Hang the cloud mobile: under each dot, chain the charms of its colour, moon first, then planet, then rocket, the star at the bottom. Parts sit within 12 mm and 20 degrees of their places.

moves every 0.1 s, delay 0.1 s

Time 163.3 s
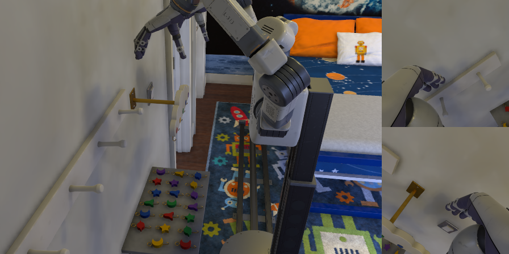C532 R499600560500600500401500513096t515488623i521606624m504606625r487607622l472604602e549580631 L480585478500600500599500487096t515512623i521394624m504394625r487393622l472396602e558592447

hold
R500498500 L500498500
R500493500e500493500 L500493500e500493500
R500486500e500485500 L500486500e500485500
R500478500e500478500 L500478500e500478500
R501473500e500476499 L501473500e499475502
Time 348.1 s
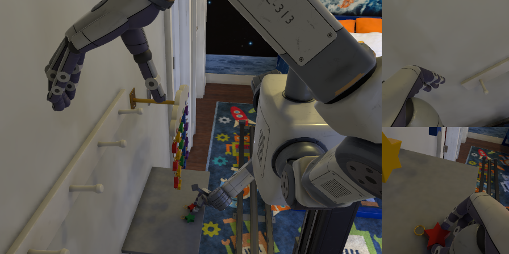C532 R504776524451587507514500599013t515526625i515565626m506544574r490540566l478539559e586695531 L476551349500600500600500500096t515512623i521394624m504394625r487393622l472396602e558557328

Rt500506498i501493498m500500499r500500499l501500499
Rt501510497i502490496m500500497r500500497l501500497
R501499500500501501500t501513497i502488496
R503491500m500500497r500500497
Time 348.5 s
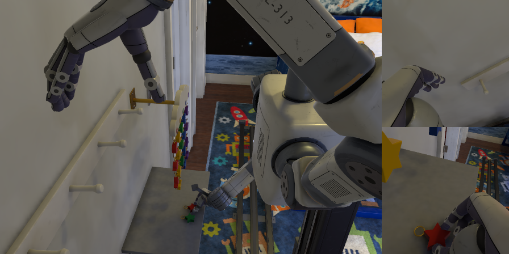C532 R504776523451587507514500599011t515527624i516563626m506544573r490540565l479539558e586695531 L476551349500600500600500500096t515512623i521394624m504394625r487393622l472396602e558557328

R505481498500500503500i501489497m500500497r500500497l501501497
R505474494501500509500m500500497
R504474490503500516500m500500497r500500497
R502478487503500520500m500500497r500500497l500500498
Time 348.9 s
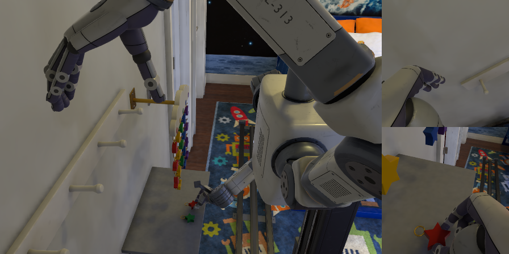C532 R505771523447584507514500599011t515528624i515563625m506544569r490540561l479540555e589693532 L476551349500600500600500500096t515512623i521394624m504394625r487393622l472396602e558557328

R500481486503500522500e510498495
R499484487503500522500m500500497r500501498l500500498
R499485488504500522500
R499486488504500521500m500500497r500501499l500501499
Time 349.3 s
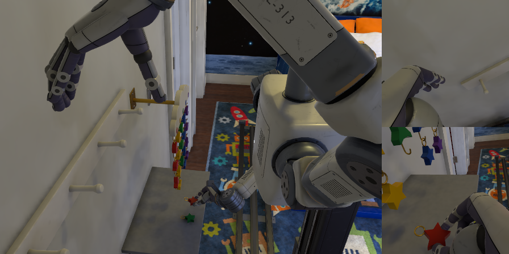C532 R505762518426566511514500599011t515528624i515563625m506544566r491540558l479540553e594692530 L476551349500600500600500500096t515512623i521394624m504394625r487393622l472396602e558557328

R498485487503499521500
R498485487503499521500m500501498r499501499
R497485488503500522500
R497485488503500521500r499501499l500501499e492507490
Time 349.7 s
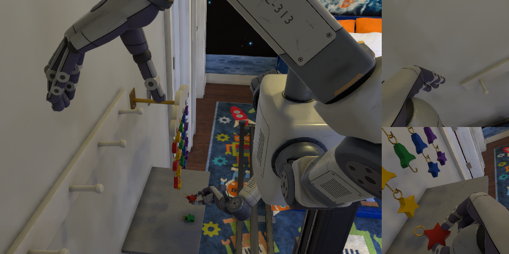C532 R504755513410543512514500599011t515528624i515563625m506544563r490541557l479541552e595693526 L476551349500600500600500500096t515512623i521394624m504394625r487393622l472396602e558557328

R497485488503500521500e490508490
R497485488503500521500
R497486488503500521500r500502499
R498488490503500517500
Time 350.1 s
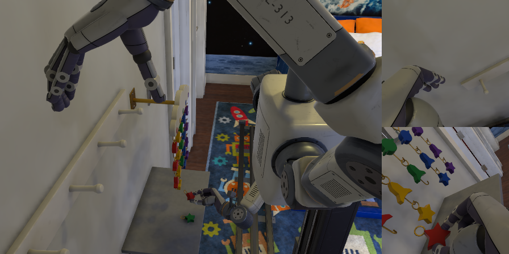C532 R503748509402516513514500599011t515528624i515563625m506545563r490542556l478542551e592696522 L476551349500600500600500500096t515512623i521394624m504394625r487393622l472396602e558557328

R498491493502500513500
R499495496501500507500
hold
hold
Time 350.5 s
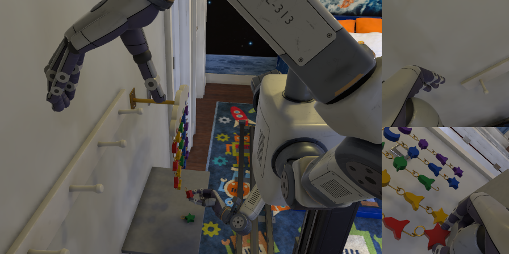C532 R502744505401497513513500599011t515528624i515563625m506545563r490543556l478542551e589698518 L476551349500600500600500500096t515512623i521394624m504394625r487393622l472396602e558557328

hold
R492499503500499501500
R485499505501499502500
R481499506
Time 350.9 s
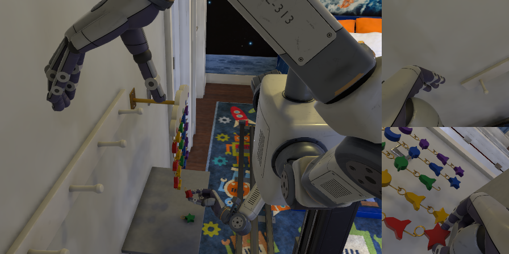C532 R500744506401496513513500599011t515528624i515563625m506545563r490543556l478542551e589699518 L476551349500600500600500500096t515512623i521394624m504394625r487393622l472396602e558557328

R483500504
R487500502
R491502501500500501500
R494506501501500506500
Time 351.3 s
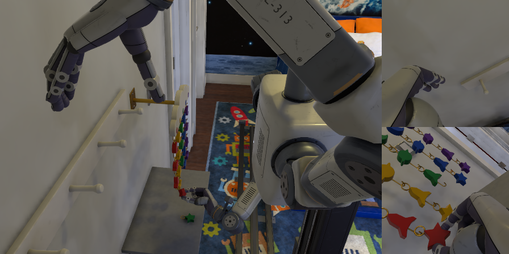C532 R494743507401495512513499599011t515528624i515563625m506545563r490543556l478542551e585700518 L476551349500600500600500500096t515512623i521394624m504394625r487393622l472396602e558557328

R493510501502500512500
R493511501502500516500
R492510501502500517500
R492509501502500517500
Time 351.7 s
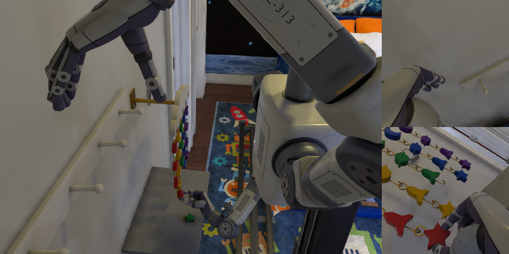C532 R492746508403478512513499599011t515528624i515563625m506545563r490543556l478542551e578703514 L476551349500600500600500500096t515512623i521394624m504394625r487393622l472396602e558557328

R492508501502500516500
R495504500502500511500
hold
hold
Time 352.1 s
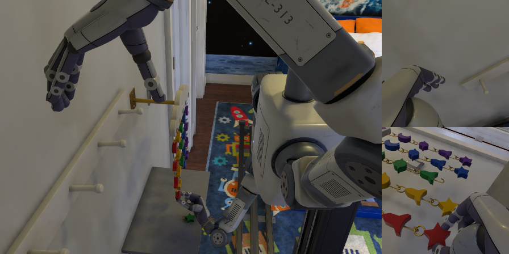C532 R489748508409461511512499599011t515528624i515563625m506545563r490543556l478542551e566705505 L476551349500600500600500500096t515512623i521394624m504394625r487393622l472396602e558557328

hold
Rt500506499i501494499
R501500500t499500500i500499500
R502500500t500498500i500502500
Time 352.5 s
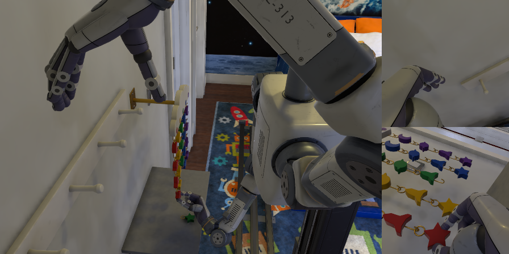C532 R490748508409461511513499599012t515528624i515563626m506545563r490543556l478542551e566705505 L476551349500600500600500500096t515512623i521394624m504394625r487393622l472396602e558557328

R505501499t501496500i500504500
R515502498499500497500t501490500i500512500m500500502r500499502l500499501e513498507
R526504496498500492500t500487500i500515500m500497504r500496504l501498505
R529505497498500486500t500491500i500511500m500498507r500499505l500499504
